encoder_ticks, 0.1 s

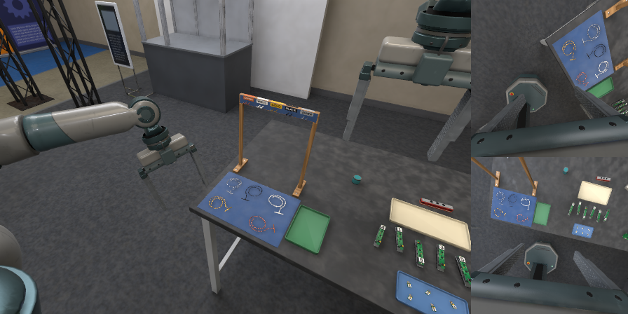R joints 113 22 -86 93 -68 101 -106, 569 -56 481, 0 0 -100, 0 -100 0, 128. L joints 69 74 -72 112 100 -79 95, 497 385 208, -2 -33 -94, 86 -48 15, 128. Torso joints 793. Camera 133 40 727, 70 34 -63, 44 -90 0
3333,2293,1067,3108,1277,3192,847,128,2830,2895,1224,3324,3182,1151,3126,128,793

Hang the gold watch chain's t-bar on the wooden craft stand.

3333,2293,1067,3108,1277,3192,847,128,2898,2841,1133,3324,3144,1158,3175,128,793
